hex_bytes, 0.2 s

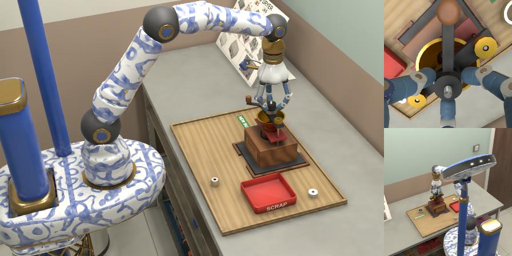R 188 909 1419, 0 100 1, 82 0 58, 33, tips 0 -24 147, 21 12 147, -21 12 147. Base. Camera 1115, -3 57 82, 100 6 0

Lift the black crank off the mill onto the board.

800800800800800800E8F8008138007DE7EB8008207ED800800800800
